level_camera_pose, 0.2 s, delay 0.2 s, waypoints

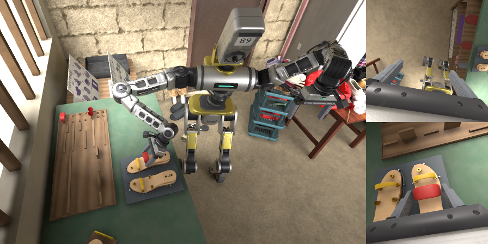R -123 933 630, -55 81 -18, -30 0 95, 69. L 497 557 591, 0 100 0, -100 0 -4, 110. Base. Camera 1787, 5 72 69, 100 -6 0
R469733408445581482470500595069 L624639398500600500400500496110 B500500500

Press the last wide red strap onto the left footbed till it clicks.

R469732408445581483469500595069
